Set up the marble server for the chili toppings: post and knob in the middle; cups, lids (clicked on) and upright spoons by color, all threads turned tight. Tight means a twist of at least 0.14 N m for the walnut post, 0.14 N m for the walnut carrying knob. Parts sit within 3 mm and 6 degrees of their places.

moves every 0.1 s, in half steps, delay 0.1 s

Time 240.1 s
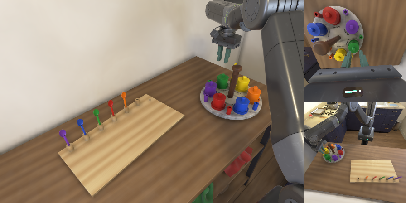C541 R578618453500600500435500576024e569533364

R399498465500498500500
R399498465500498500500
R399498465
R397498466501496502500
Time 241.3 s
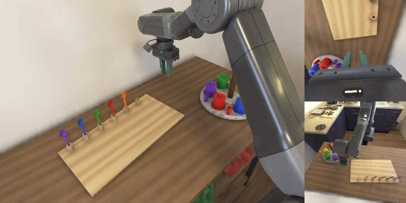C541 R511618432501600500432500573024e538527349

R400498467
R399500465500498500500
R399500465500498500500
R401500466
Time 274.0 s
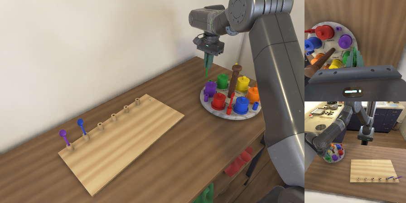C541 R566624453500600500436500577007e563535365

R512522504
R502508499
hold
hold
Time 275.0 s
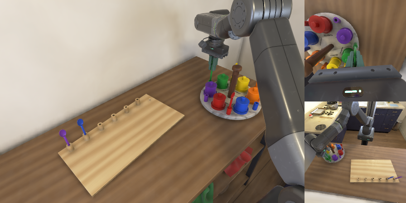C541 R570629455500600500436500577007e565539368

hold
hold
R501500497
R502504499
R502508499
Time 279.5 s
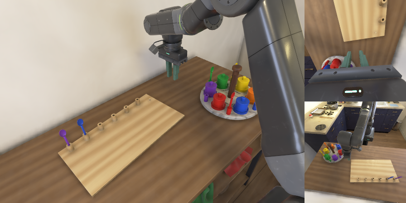C541 R517614419500600500433500575024e544516340

R408498447
R406498448501498502500
R405498449
R405498449498498501500
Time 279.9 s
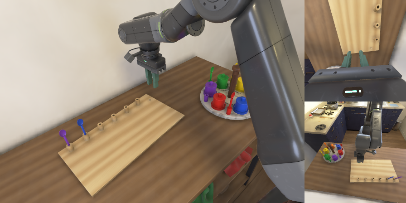C541 R496614407500600501432500574024e536516333

R404498452498496501500
R403500455
R403500455
R403498455500498500500
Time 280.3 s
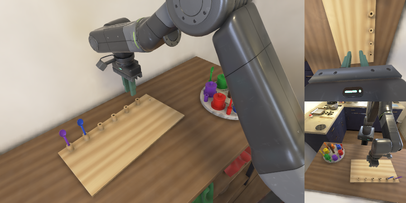C541 R474614397500600500431500572024e526518328

R403498457
R401498459
R402502460499498503500
R404506462
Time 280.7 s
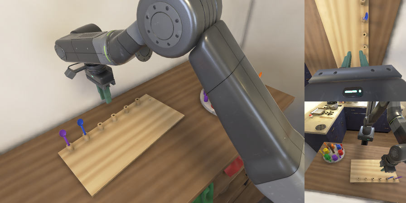C541 R452614388501600500430500572024e515524325

R405512463500498500500
R413524468500498500500
R424536474
R453536484501498502500
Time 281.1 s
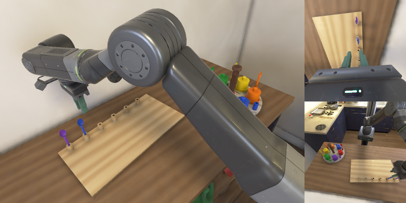C541 R432618380501600500429501571024e502535323

R480530492
R495516496
hold
hold
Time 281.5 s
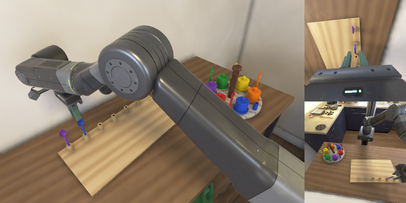C541 R427624379500600500429500570024e497541322

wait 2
R504498499
R506498501
R507496503
hold
R504498499
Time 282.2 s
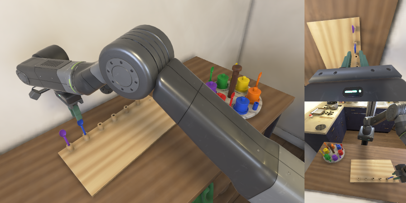C541 R427624379500600500429500570024e497541323

hold
hold
R503510498
R503528498
R502550499
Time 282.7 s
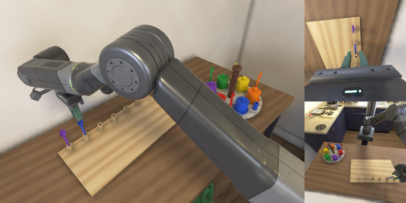C541 R427626379500600500429500570024e497541323

R503568501
R503566501
R504548499
R503524498
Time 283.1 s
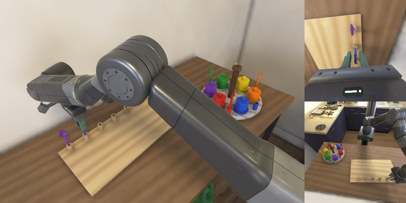C541 R427640379501600500429500570024e494546324

R502506499
hold
R503498501500500500476
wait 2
R503498498
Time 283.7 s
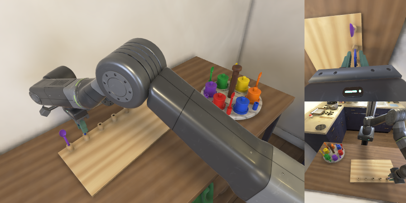C541 R427642379500600500429500570024e494548325

hold
hold
hold
R502488499
R502472499
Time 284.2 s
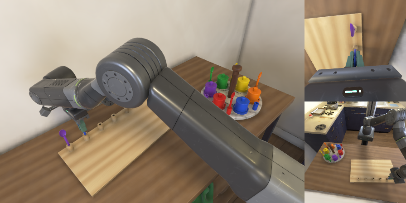C541 R427642379500600500429500570007e494547324

R503450501
R504434499
R522430497
R546436493
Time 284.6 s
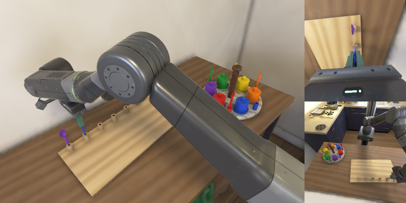C541 R427632379500600501429500570007e496544323

R574446491498502501500
R596458488
R609472489500502500500
R611482489
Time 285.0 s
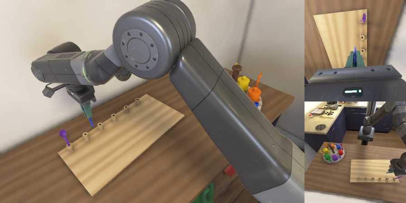C541 R442621377499600500429500571007e507528320

R611492492499502498500
R612496494499502498500
R614498497
R614498497500502500500
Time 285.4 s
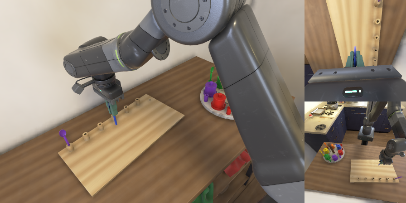C541 R466619375500600500430500572007e522515317

R614498500
R613498502501502497500
R613498505501502497500
R612498508
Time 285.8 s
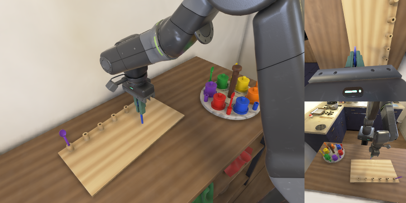C541 R491619376500600500431500573007e536507315

R612498511500502500500
R610498512
R611498514500502500500
R611498516
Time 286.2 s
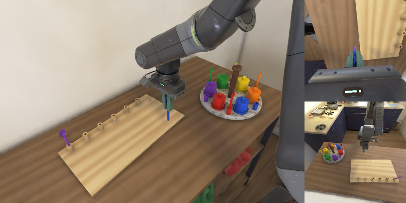C541 R515619378499600500432500573007e548502314

R610498519501502497500
R610498522501502497500
R609498525
R607498526500502500500
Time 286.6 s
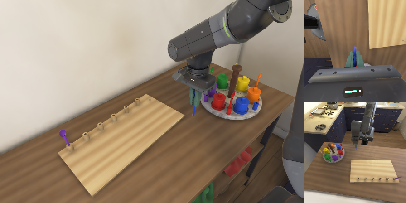C541 R539619382500600500433500574007e558500314

R607500529
R608500530501502497500
R606500531501502497500
R604498535
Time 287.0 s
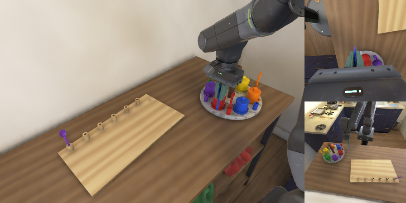C541 R563619389500600500434500575007e566500318

R604498538500502500500
R603498541
R601500542502502499500
R600502543
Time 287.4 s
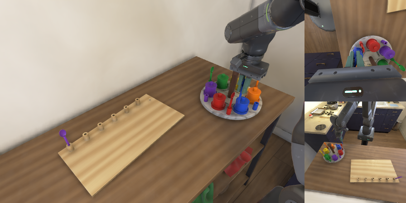C541 R586619397499600500435500576007e574503326

R590514540501502497500
R577532535
R553542524
R527540511
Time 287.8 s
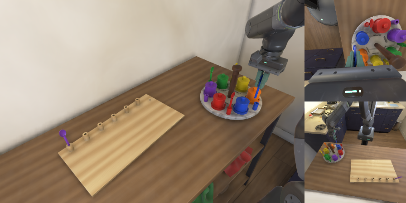C541 R606622406500600499436500577007e582508336

R507526503502502499500
R499510498
hold
hold
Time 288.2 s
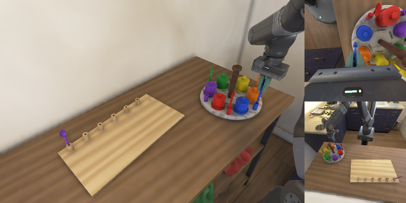C541 R609629408500600500437500577007e584511341

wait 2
R498498497
R497498495
hold
R498498497
